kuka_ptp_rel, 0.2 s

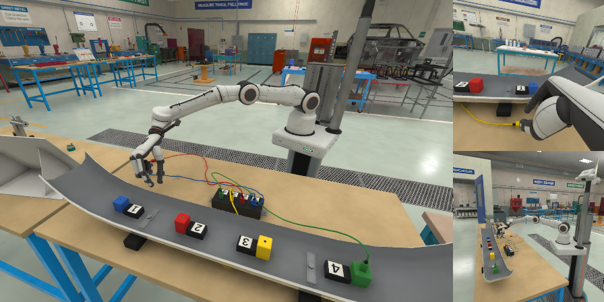R joints 33 74 34 -104 -67 146, 861 -267 73, 14 48 -87, 99 1 17, 6, tips 21 47 177, 22 86 178, 9 62 106, -14 57 94, -31 56 84. Torso joints 564. Base. Camera 1200 372 580, -68 -55 -48, -63 77 2

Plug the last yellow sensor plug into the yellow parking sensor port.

PTP_REL {A1 -0.55, A2 0.56, A3 2.35, A4 1.97, A5 2.14, A6 -2.38}
GRIP(5.9)
